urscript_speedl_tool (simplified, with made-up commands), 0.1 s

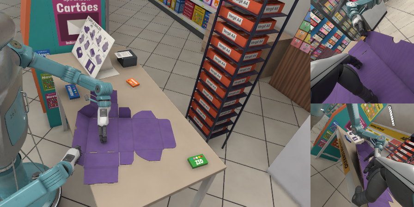R -237 875 590, 7 93 36, 19 -37 91, 29, tips 16 17 107, 16 77 108, 6 44 74. L -156 881 780, 2 100 -3, -20 3 98, 95, tips 15 9 124, 21 -103 124, 5 -100 126. Base. Camera 897, 8 64 76, 99 -13 0

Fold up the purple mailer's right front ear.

right: speedl(in_tool([0.000, 0.000, 0.000, 0.00, 0.00, 0.00]), a=5)
right: rq_move(178)
right: set_thumb([0.000, 0.000, 0.000])
right: set_index([0.000, 0.000, 0.000])
right: set_middle([0.000, 0.000, 0.000])
left: speedl(in_tool([0.000, 0.000, 0.000, 0.00, 0.00, 0.00]), a=5)
left: rq_move(7)
left: set_thumb([-0.002, -0.015, -0.001])
left: set_index([0.000, 0.000, 0.000])
left: set_middle([0.000, 0.000, 0.000])
set_base([0.000, 0.000, 0.00])
